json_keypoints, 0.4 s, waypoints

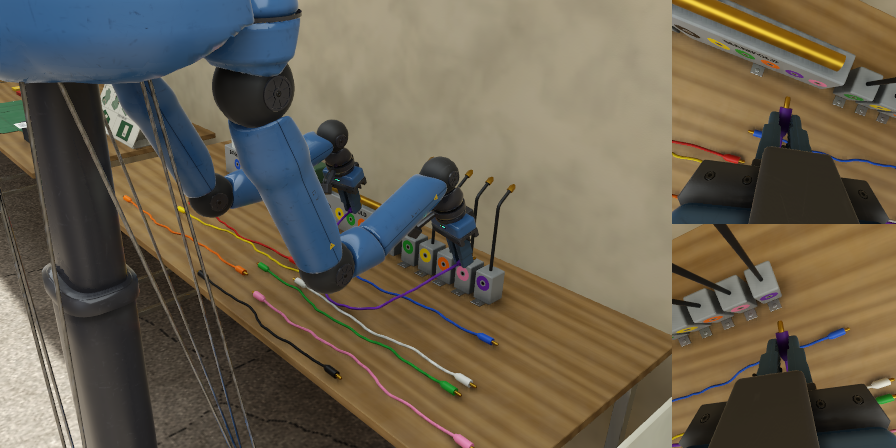R 605 -202 148, 36 -7 -93, -18 -98 0, 14. L 609 164 148, 36 7 -93, 18 -98 0, 14. Base. Camera -419 -984 822, 58 69 -43, 76 -64 0
{"right": {"points": [561.8, -194.5, 260.0, 608.4, -185.8, 148.5, 602.3, -219.0, 148.5]}, "left": {"points": [565.6, 155.7, 259.2, 612.3, 147.5, 147.7, 606.1, 180.7, 147.8]}, "base": [0.0, 0.0, 0.000]}

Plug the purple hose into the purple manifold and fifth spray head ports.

{"right": {"points": [599.6, -195.8, 187.5, 641.4, -186.1, 75.0, 641.3, -206.2, 75.0]}, "left": {"points": [600.0, 166.6, 188.1, 641.1, 157.0, 75.3, 640.9, 177.1, 75.3]}, "base": [0.1, -0.1, 0.000]}
